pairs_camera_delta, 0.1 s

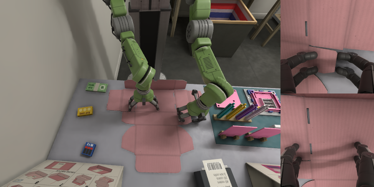R 18 66 728, 2 55 83, 100 -3 0, 126, tips 18 -74 146, 18 72 148, -18 75 146, -18 -74 147. L 239 127 700, -17 55 82, 98 7 16, 40, tips 18 28 130, 18 -28 130, -18 -28 130, -18 28 130. Base. Camera 661, -1 -55 -84

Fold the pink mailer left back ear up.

R: position x=+0 y=+3 z=+14 rotation rx=+0.3 ry=-0.7 rz=-0.1 thumb thumb_x=+0 thumb_y=+4 thumb_z=+1 index index_x=+0 index_y=+3 index_z=-1 middle middle_x=+0 middle_y=-1 middle_z=+0 ring ring_x=+0 ring_y=+3 ring_z=+1 | L: position x=-8 y=+1 z=-1 rotation rx=+0.2 ry=-0.1 rz=+0.2 grip=+1 thumb thumb_x=+0 thumb_y=+1 thumb_z=+1 index index_x=+0 index_y=+0 index_z=+0 middle middle_x=+0 middle_y=+0 middle_z=+0 ring ring_x=+0 ring_y=+0 ring_z=+0 | base forward=+0 left=+0 turn_left=+0.0
